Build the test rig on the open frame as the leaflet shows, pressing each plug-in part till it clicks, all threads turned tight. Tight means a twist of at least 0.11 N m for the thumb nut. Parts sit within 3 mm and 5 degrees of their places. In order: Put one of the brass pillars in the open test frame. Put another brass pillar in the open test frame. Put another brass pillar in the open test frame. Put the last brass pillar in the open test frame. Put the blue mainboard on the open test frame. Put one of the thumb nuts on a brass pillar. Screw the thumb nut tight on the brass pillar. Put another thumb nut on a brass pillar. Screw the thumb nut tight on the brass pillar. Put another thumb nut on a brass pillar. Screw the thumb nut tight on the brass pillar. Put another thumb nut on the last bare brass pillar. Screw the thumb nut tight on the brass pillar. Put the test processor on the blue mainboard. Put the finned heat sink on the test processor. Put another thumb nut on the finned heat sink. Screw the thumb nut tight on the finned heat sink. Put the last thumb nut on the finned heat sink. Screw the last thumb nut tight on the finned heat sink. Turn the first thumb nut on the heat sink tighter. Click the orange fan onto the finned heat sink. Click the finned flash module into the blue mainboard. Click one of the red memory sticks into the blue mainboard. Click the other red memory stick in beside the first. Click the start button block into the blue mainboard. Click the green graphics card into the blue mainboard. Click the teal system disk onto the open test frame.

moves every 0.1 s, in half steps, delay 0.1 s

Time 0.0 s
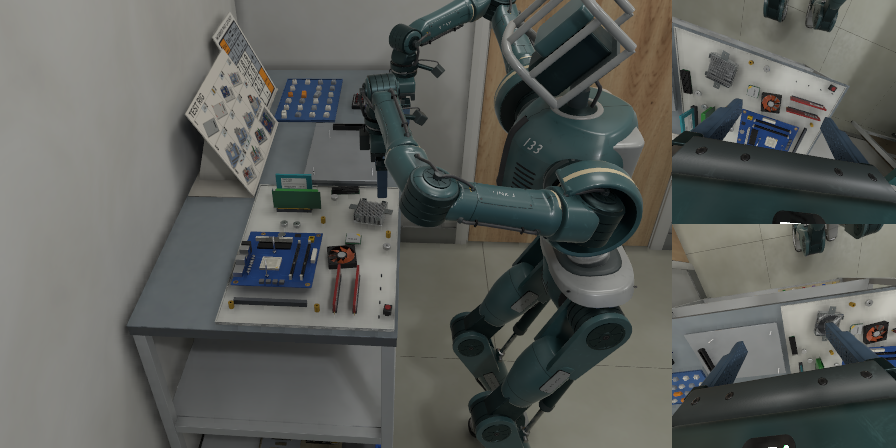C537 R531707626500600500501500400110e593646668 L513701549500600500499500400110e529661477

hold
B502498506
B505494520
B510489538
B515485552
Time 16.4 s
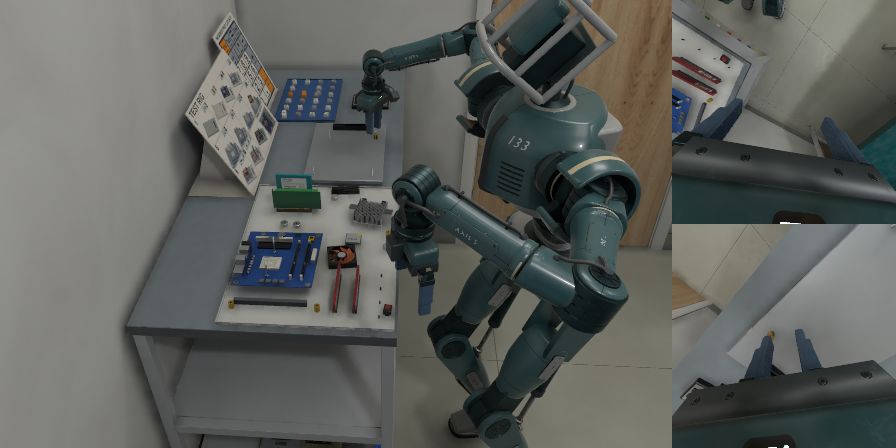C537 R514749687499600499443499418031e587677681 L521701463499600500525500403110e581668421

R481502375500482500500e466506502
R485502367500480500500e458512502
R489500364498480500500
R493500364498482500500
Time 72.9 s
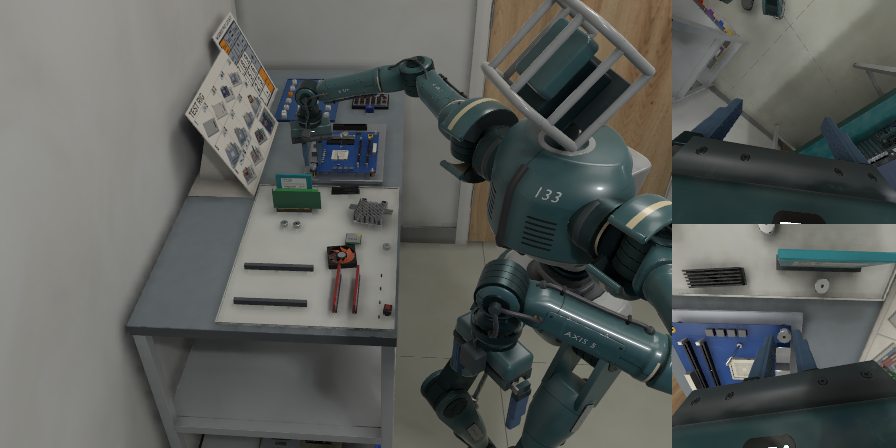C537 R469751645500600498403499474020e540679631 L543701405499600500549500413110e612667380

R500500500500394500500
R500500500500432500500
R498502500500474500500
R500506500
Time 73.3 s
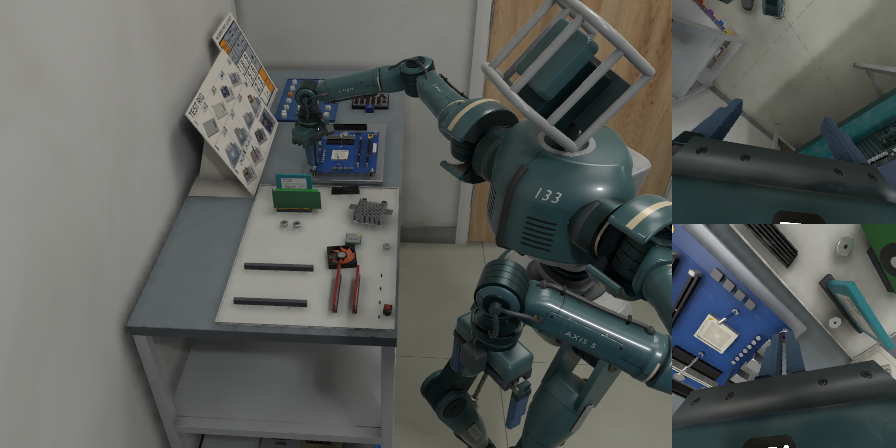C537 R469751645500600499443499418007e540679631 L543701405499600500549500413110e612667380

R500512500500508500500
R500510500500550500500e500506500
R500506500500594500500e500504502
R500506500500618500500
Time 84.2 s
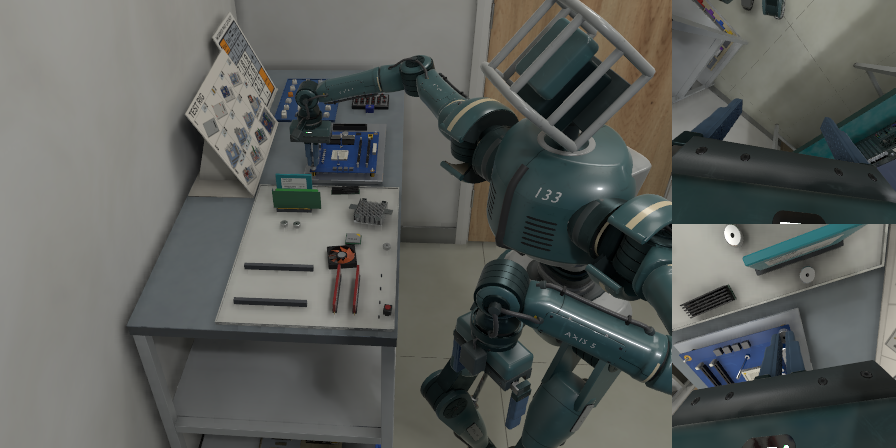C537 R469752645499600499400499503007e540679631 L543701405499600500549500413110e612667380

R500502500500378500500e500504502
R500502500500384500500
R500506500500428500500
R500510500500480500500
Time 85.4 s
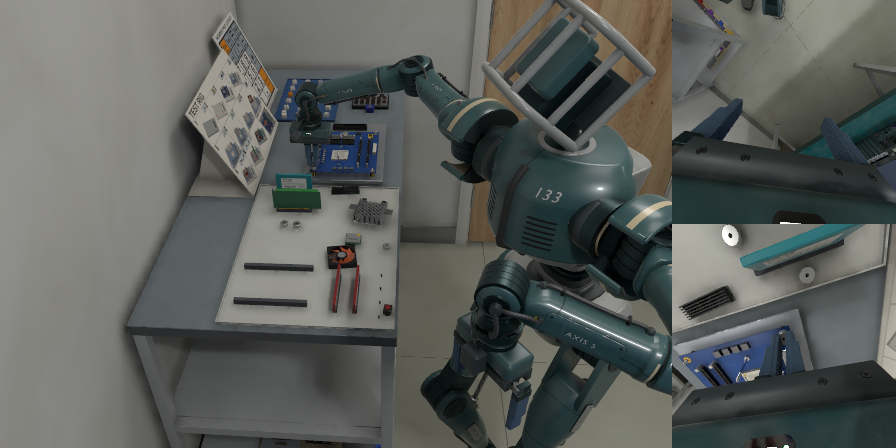C537 R469752645499600499404500526007e540679631 L543701405499600500549500413110e612667380

R500506500500626500500
R500506500500626500500
R502506500500624500500e500502502
R502506500500624500500
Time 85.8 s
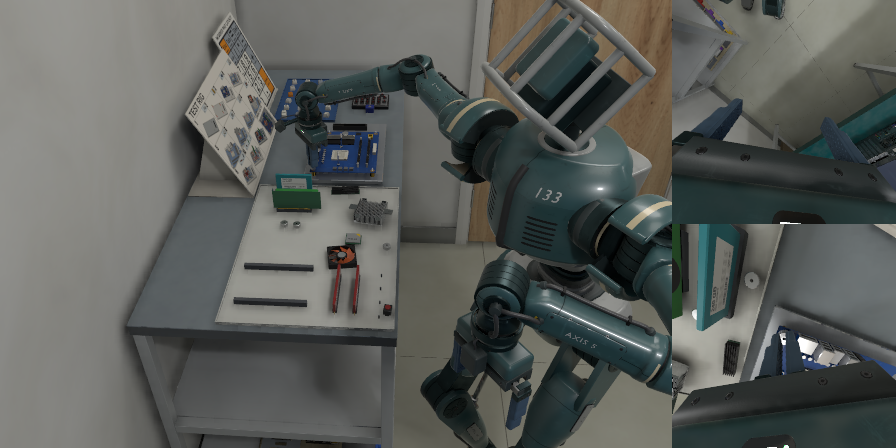C537 R468752645499600499461501592007e540678631 L543701405499600500549500413110e612667380

R502506500498624500500
R502506500498626500500
R502506500500626498500e498500500
R502506500500624498500
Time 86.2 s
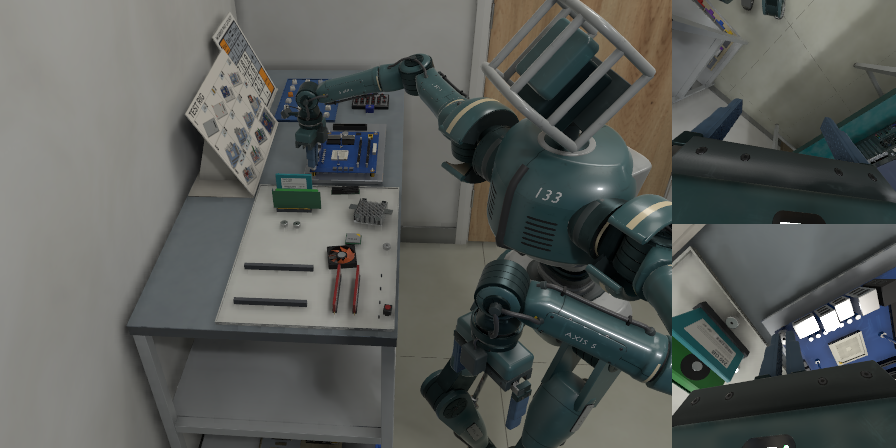C537 R468752645499600499537502593007e540678631 L543701405499600500549500413110e612667380

R502506500500624498500
R502506498500626500500e498498500
R500506498500626500500
R500506498498626500500
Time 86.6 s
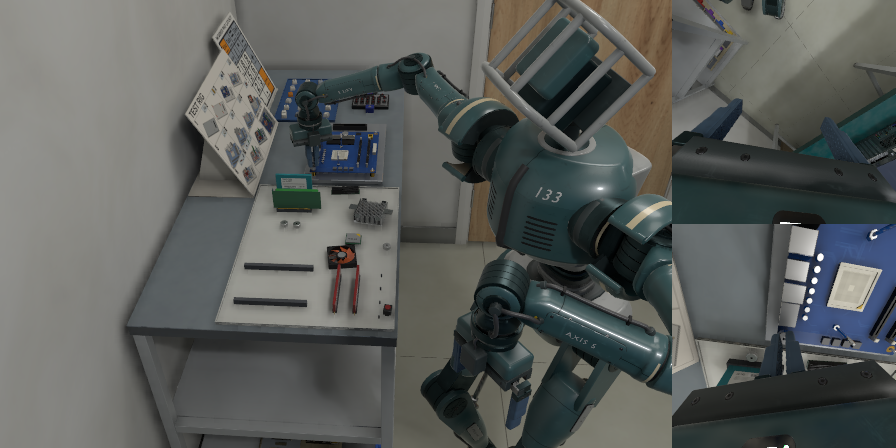C537 R469752646499600499598501518007e540677631 L543701405499600500549500413110e612667380

R500506498498624500500e498500500
R500506498498624498500
R500506498500626498500
R500506498500618500500e498498500
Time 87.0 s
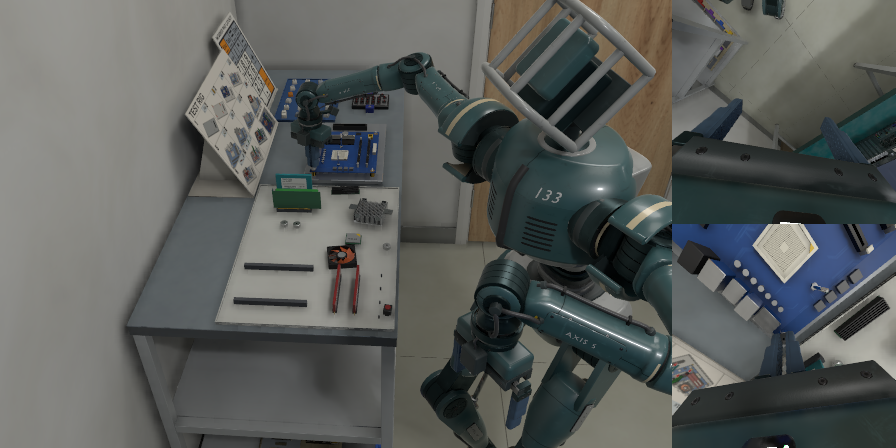C537 R469752646499600499575500434007e539677630 L543701405499600500549500413110e612667380

R500506498500576500500
hold
hold
R500506500500502500500
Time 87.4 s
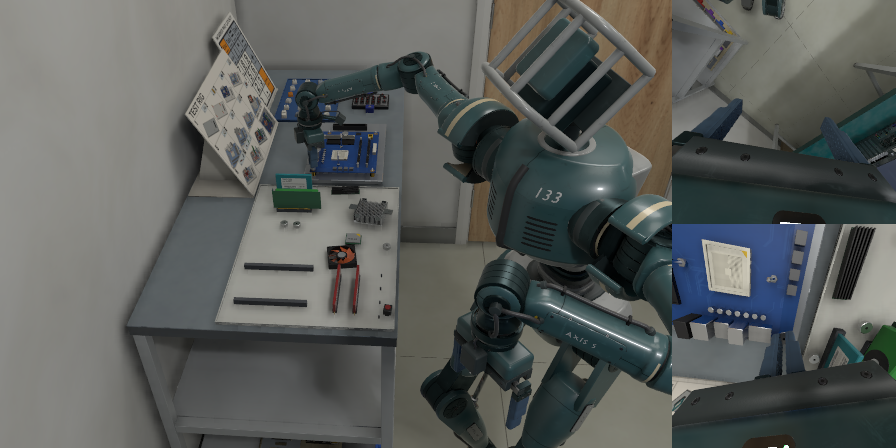C537 R469752645499600499529499404007e539676630 L543701405499600500549500413110e612667380

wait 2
R500500498
R500496498500494500500
R500496500500452500500
R500496500500406500500e502506502
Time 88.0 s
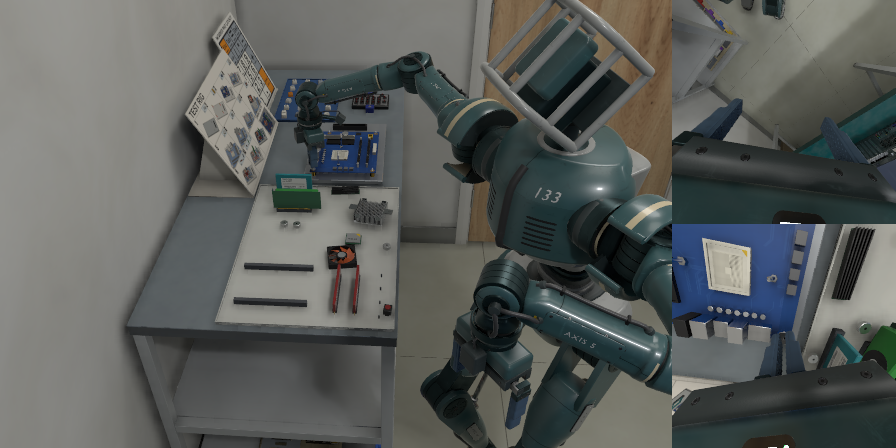C537 R469752645499600499534499406007e539676630 L543701405499600500549500413110e612667380

R498498500500382500500
R500500500500378500500
R500502500500378500500
R500500500500376500500e502508502
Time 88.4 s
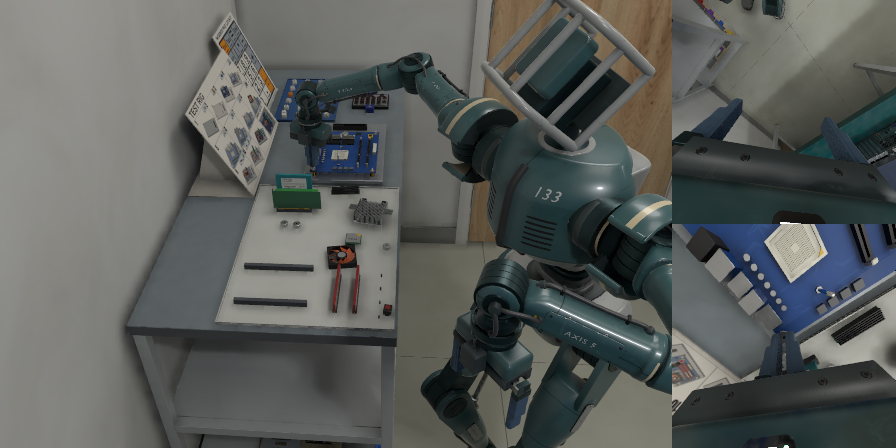C537 R469752645499600499593500463007e540677631 L543701405499600500549500413110e612667380

R500500500500378500500
R500500500500378500500
R500500502500378500500
R500500500500376500500e502508502
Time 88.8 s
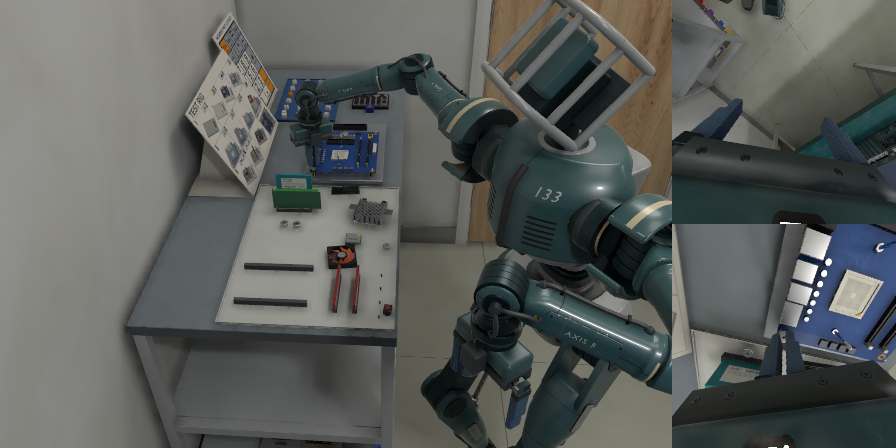C537 R469752645499600499592501540007e540678631 L543701405499600500549500413110e612667380

R500500500500376500500
R500500500500376500500
R500500500500378500500
R500500500500378500500e502504502
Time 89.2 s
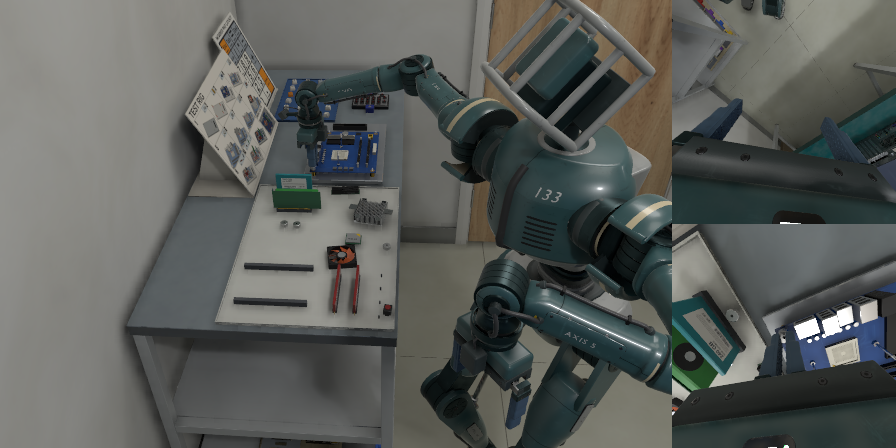C537 R469752645500600499515501599007e540678631 L543701405499600500549500413110e612667380

R500500500500378500500
R500500500500378500500
R500500500500376500500e502504502
R500500500500376500500
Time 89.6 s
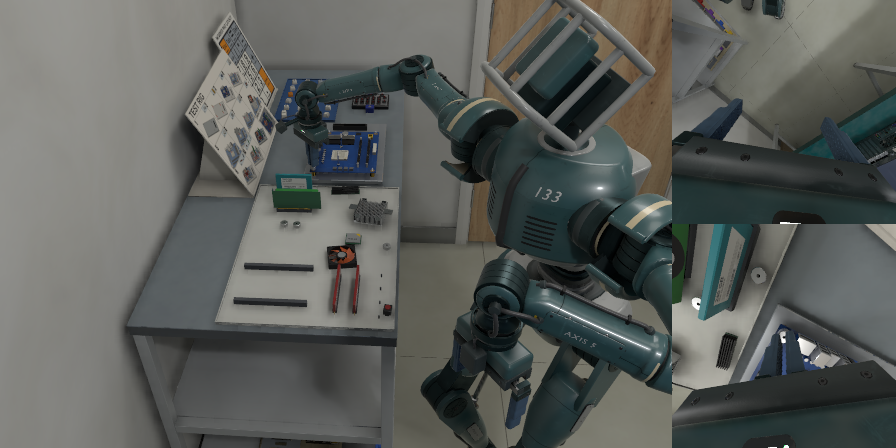C537 R469752645500600499441501581007e540678631 L543701405499600500549500413110e612667380

R500500500500378500500
R500500500500378500500
R500500500500378500500e500504502
R500500500500376500500
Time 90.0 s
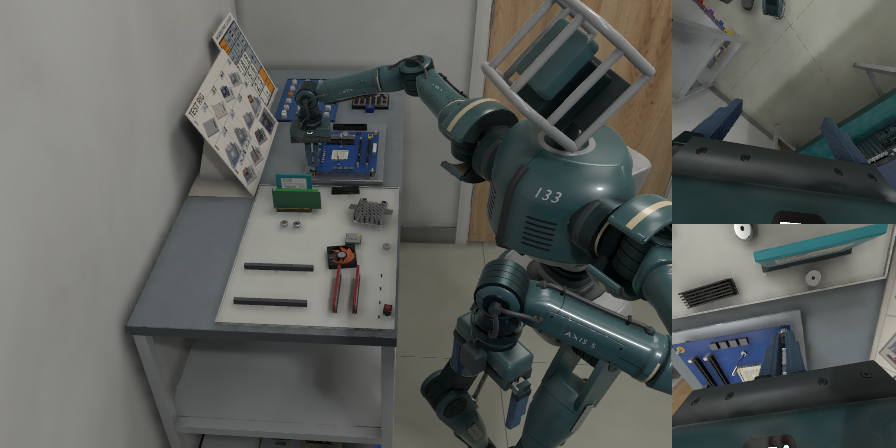C537 R469752645499600499400499504007e540679631 L543701405499600500549500413110e612667380

R500500500500378500500
R500502500500386500500e500504502
R500506500500428500500
R500510500500480500500
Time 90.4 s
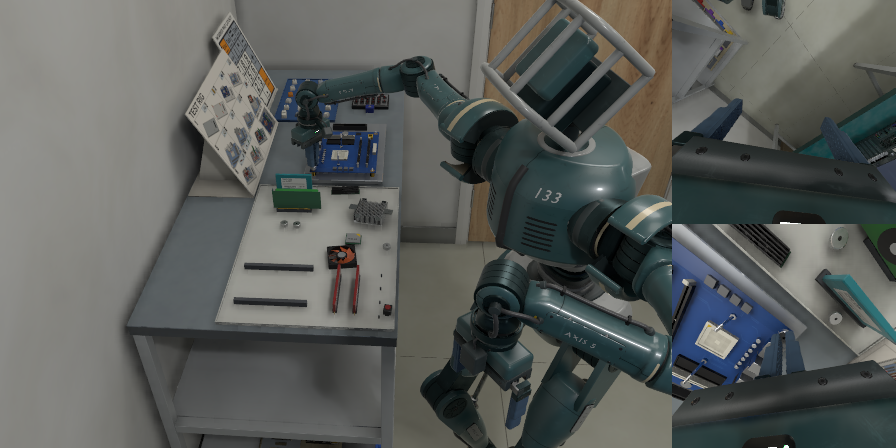C537 R469752645499600499439498421007e540679631 L543701405499600500549500413110e612668380

R500508500500544500500
R500506500500596498500
R500506500498620498500e496500500
R500506500500624500500
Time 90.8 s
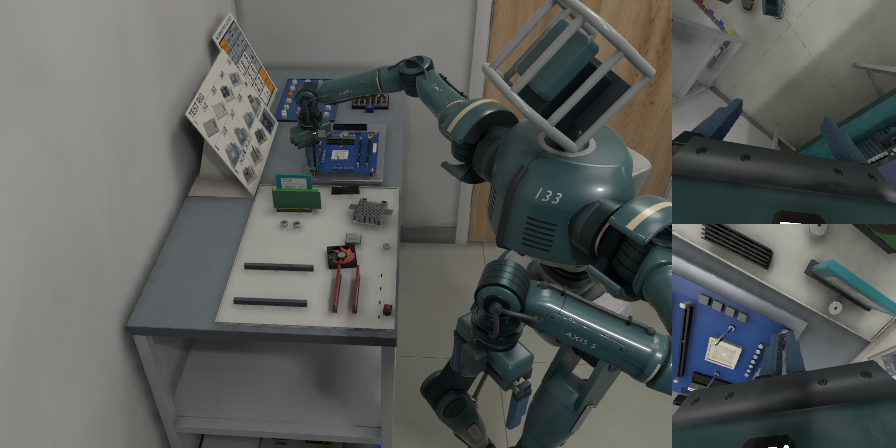C537 R469752645500600499413499451007e540679631 L543701405499600500549500413110e612668380

R500506500500626500500
R500506500500626500500e500502500 Le500498500
R500506500500626500500
R500506500500624500500
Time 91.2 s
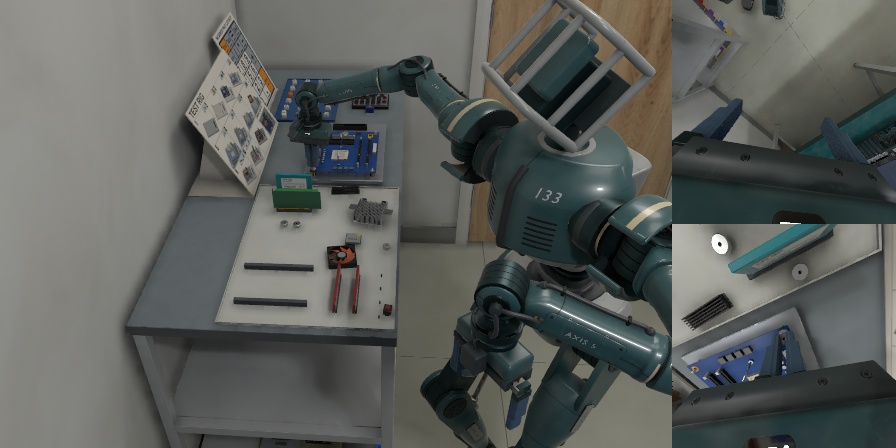C537 R469753645499600499407500538007e540679631 L543701405499600500549500413110e612667380

R500506500500624500500
R500506500500626500500e500502502
R500506500500626500500
R500506500500624500500
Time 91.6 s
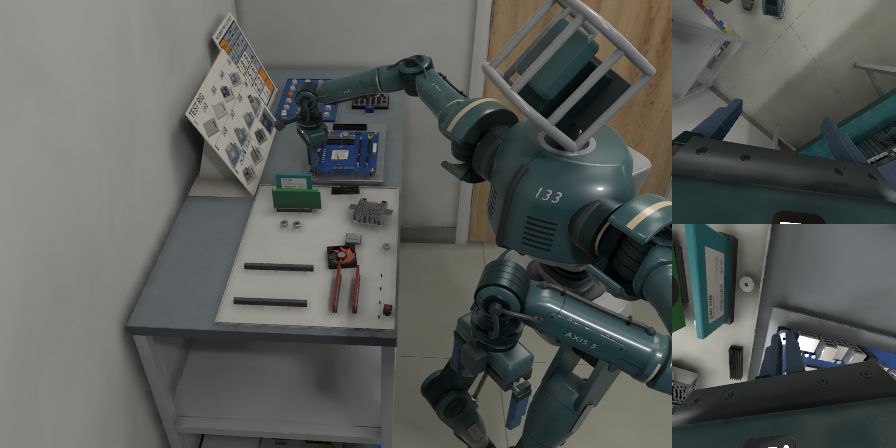C537 R469753645499600499472501596007e540678631 L543701405499600500549500413110e612667380

R500506500500624500500
R500506500500626500500e500504502
R500506500500626500500
R500506500500624500500
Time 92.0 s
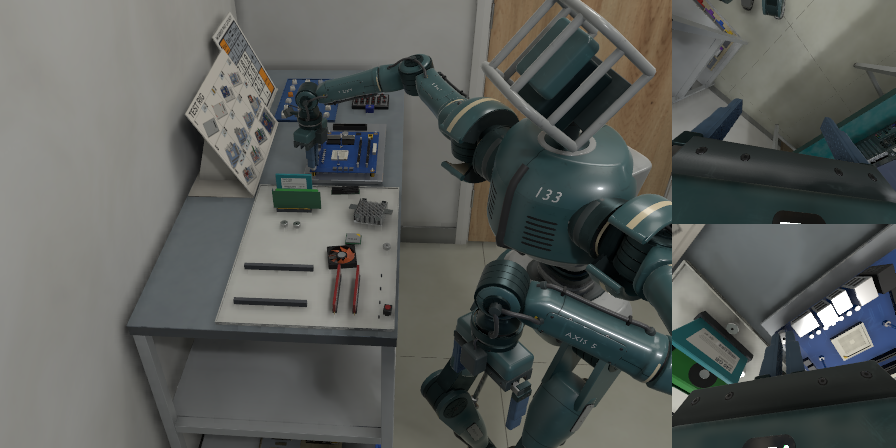C537 R468753645499600499558501582007e540678631 L543701405499600500549500413110e612667380

R502506500500626500500
R502506500498626500500
R502506500498626500500e498504502
R500506500500626498500
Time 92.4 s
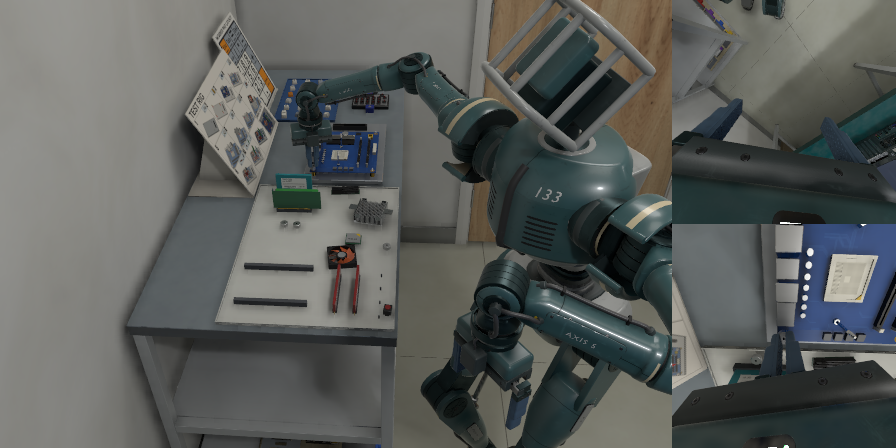C537 R469753645499600499600501506007e540677630 L543701405499600500549500413110e612667380

R500506500500624498500
R500506500500624500500
R500506498500626500500e500500500
R500506498498618500500
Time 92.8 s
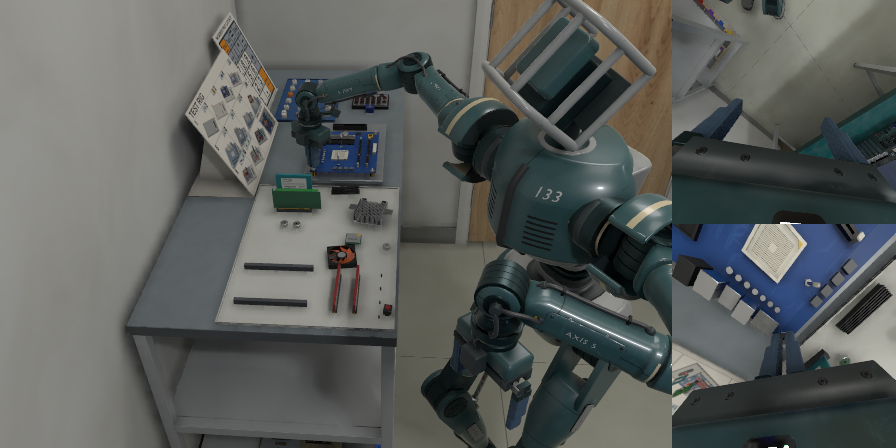C537 R469753645499600499567500426007e539677630 L543701405499600500549500413110e612667380

R500506498498576500500
hold
hold
hold
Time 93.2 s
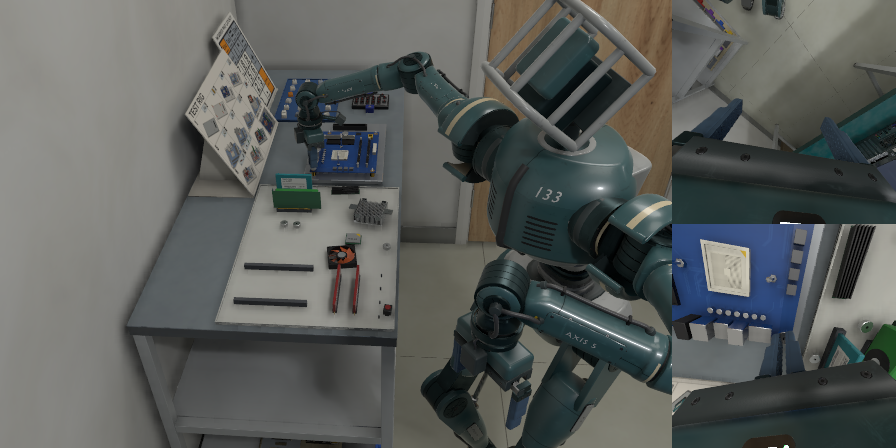C537 R469753645499600499529499404007e539677630 L543701405499600500549500413110e612667380

R500502500
R500496500500494500500
R500496500500454500500
R500496498500408500500
R500500500500386500500e502508502
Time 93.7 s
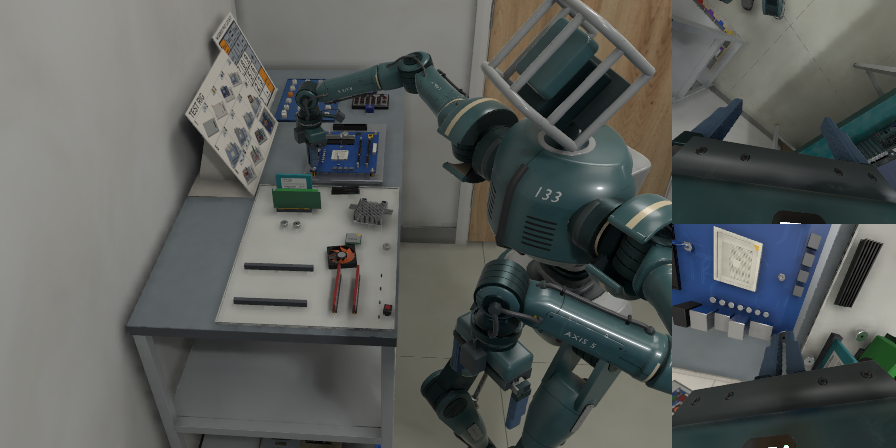C537 R469752645499600499541499409007e539676630 L543701405499600500549500413110e612667380

R500500500500382500500
R500500500500382500500
R502500500500380500500
R500500500500380500500e502502500
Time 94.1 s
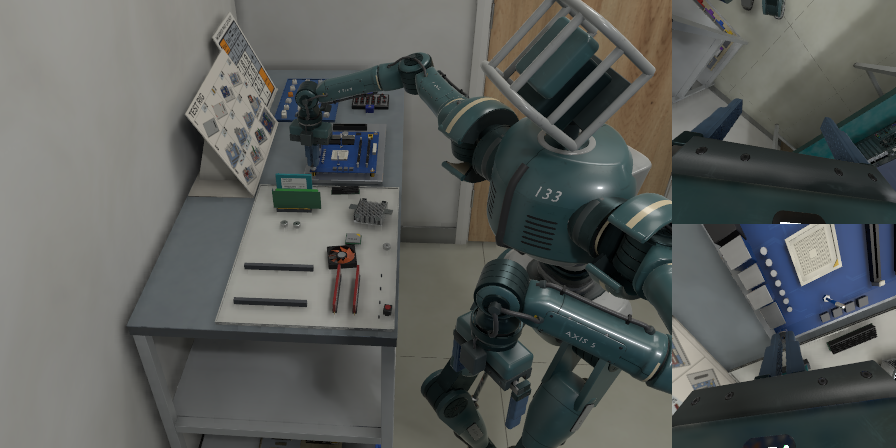C537 R469752645499600498598500481007e540677631 L543701405499600500549500413110e612667380

R500500500502380500500
R500500500500382500500
R500500500500382500500e502506502
R498500500500382500500
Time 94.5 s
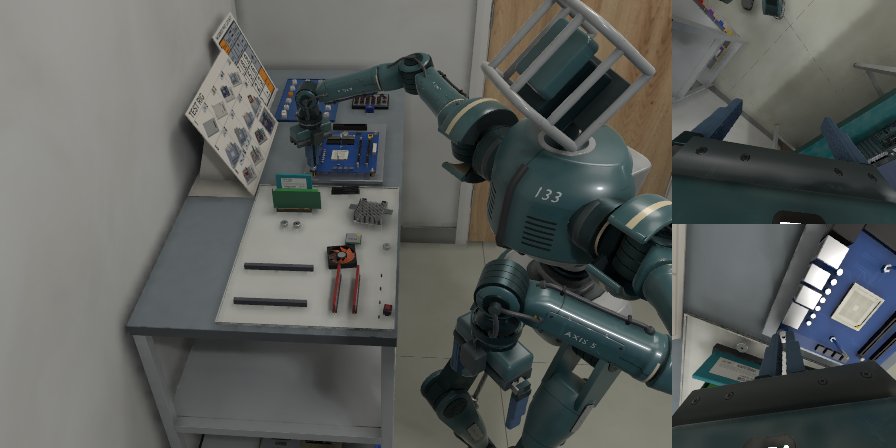C537 R469752645500600499577501563007e540677631 L543701405499600500549500413110e612667380

R498500500500380500500
R500500500500380500500e502506502
R500500500500380500500
R500500500500380500500
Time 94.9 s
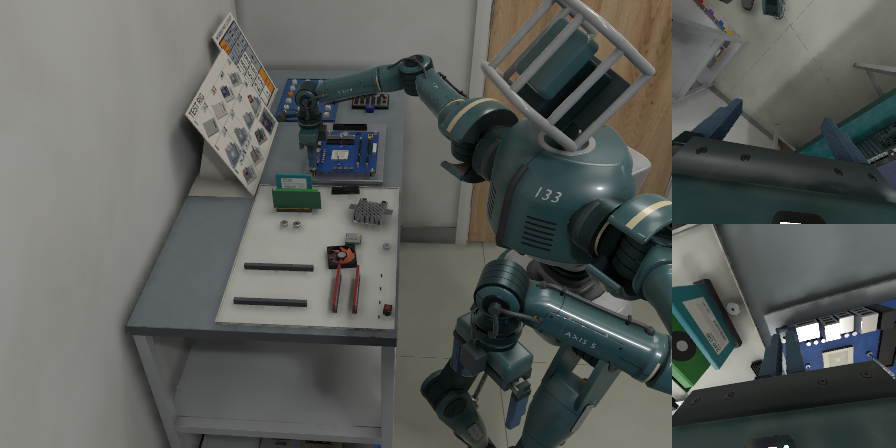C537 R469752645500600499501501600007e540678631 L543701405499600500549500413110e612667380

R500500500500380500500
R500500500500382500500e502504502
R500500500500382500500
R500500500498380500500
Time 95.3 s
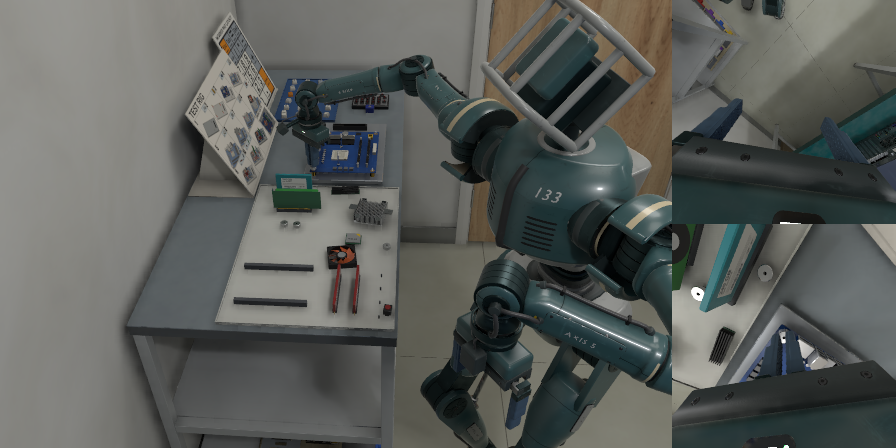C537 R469752645499600499424500565007e540679631 L543701405499600500549500413110e612667380

R500500500500380500500e500502502
R500500500500382500500
R502502500500388500500
R502508500500428500500
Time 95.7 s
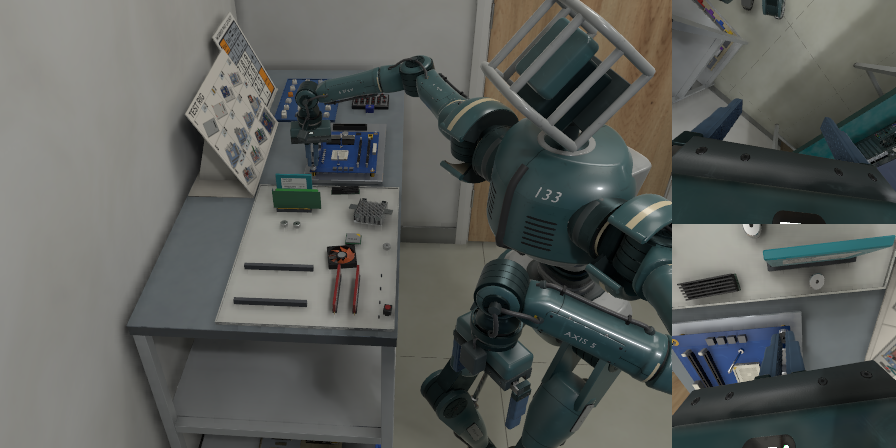C537 R468752645499600499400499495007e540679631 L543701405499600500549500413110e612667380

R500510500500482500500
R498508500500544500500e498506502
R498508500500592500500e498506500
R498508500500616500500e498502500
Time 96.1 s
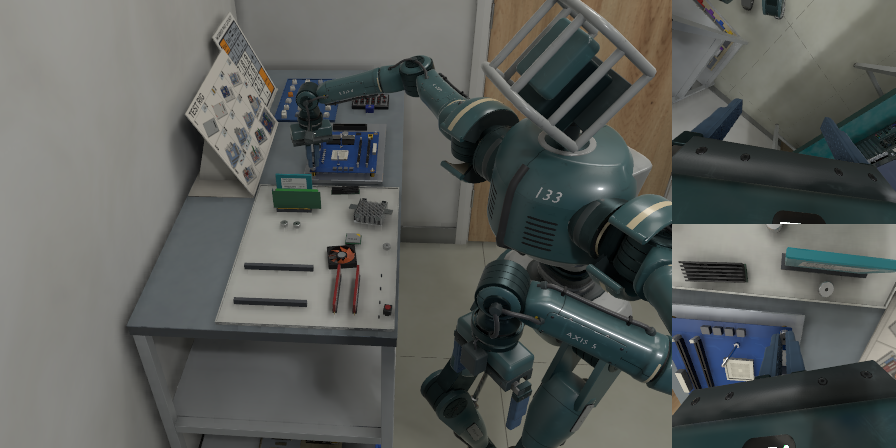C537 R469753645499600499401499485007e540679631 L543701405499600500549500413110e612667380

R500508500500622500500e498500500
R500508502500622500500e498500498
R500508502500622500500e498500500
R500508502500622500500
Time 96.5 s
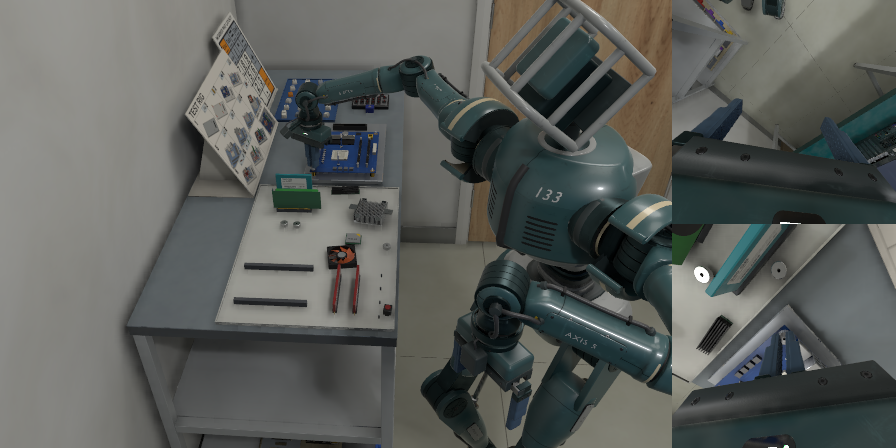C537 R469753645499600499425500566007e540679631 L543701405499600500549500413110e612667380

R500508502500622500500
R500508502500622500500
R500508502500622500500e500498500
R502508502500622500500e500500500
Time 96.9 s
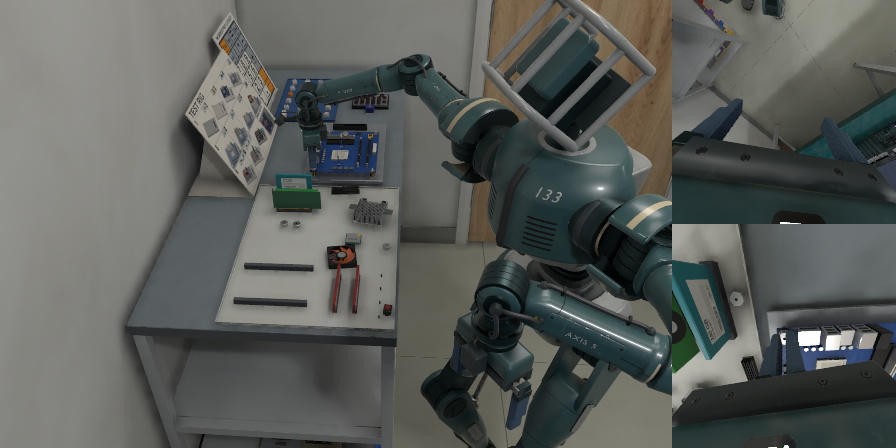C537 R468753645499600499502501600007e539678630 L543701405499600500549500413110e612667380

R502508500500622498500e500502500
R502508500500622498500e498498498
R502508500500622498500e498496498
R502512500500622500500e498500500
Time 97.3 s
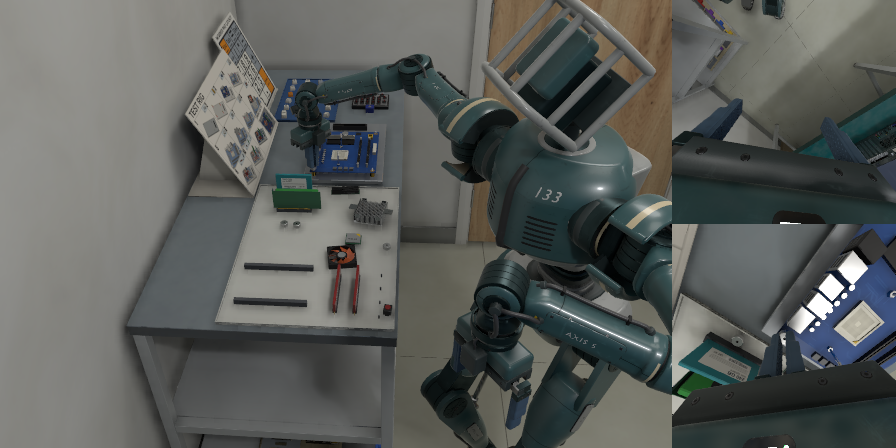C537 R468753645499600499578501563007e539678631 L543701405499600500549500413110e612667380

R502518500498622500500
R502524500498622498500
R502530498498622498500
R502530498500620498500e494500498
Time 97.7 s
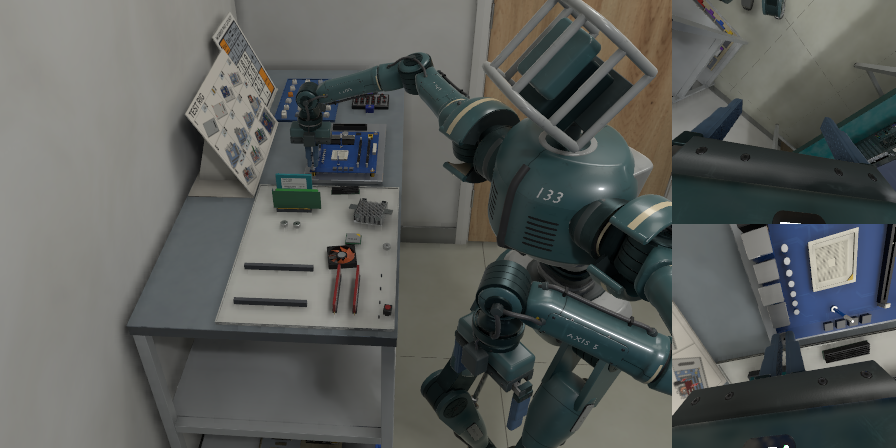C537 R468753646499600499598501480007e539677630 L544701404499600500549500413110e612667380

R502532498498620498500e496508500
R500532498498620498500
R500532496498614498500
R498532496498574498500
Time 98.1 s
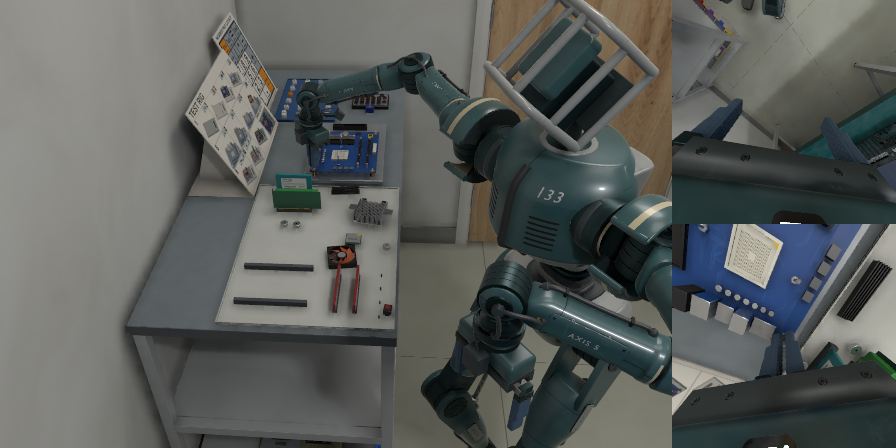C537 R469753646499600499549500413006e539677630 L544701404499600500549501413110e612667380

hold
R496532496500506500500
hold
hold
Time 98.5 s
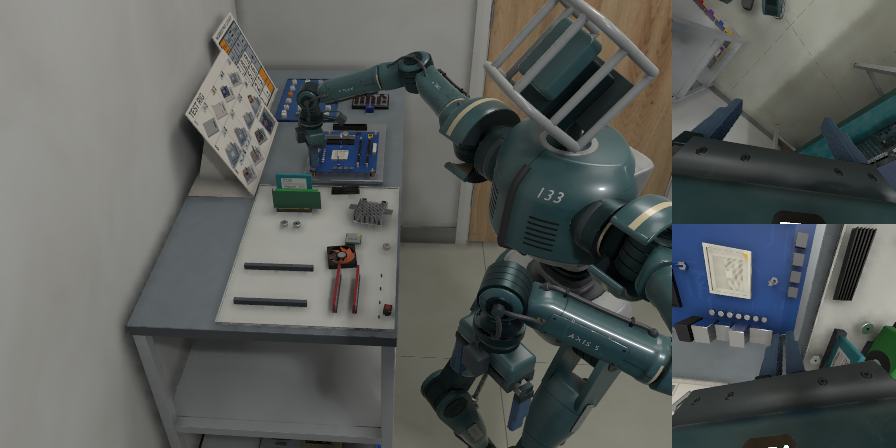C537 R469753646499600499529500404006e539676630 L544701404499600500549501413110e612667380

R496514496500500498500
R496498496500498498500
R496492496
R498490498500494500500
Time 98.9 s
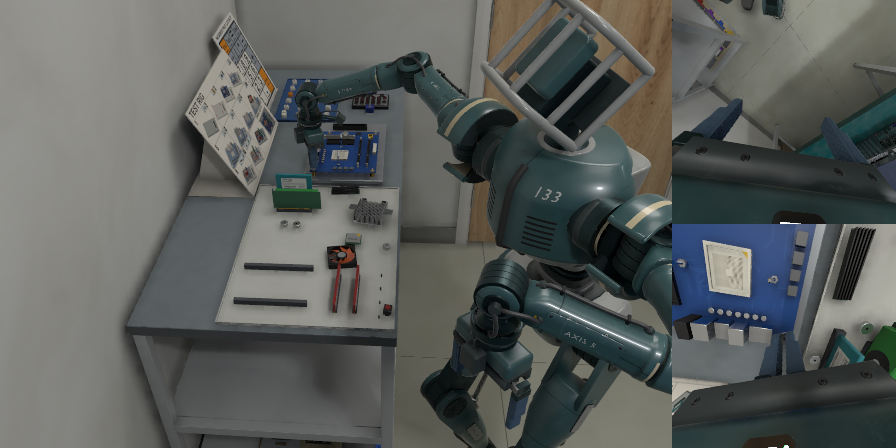C537 R469752645500600499530499405007e539676630 L543701405499600500549500413110e612667380

R500492500500460500500
R500498500500422500500e502506502
R500500500500402500500
R500500500500398500500
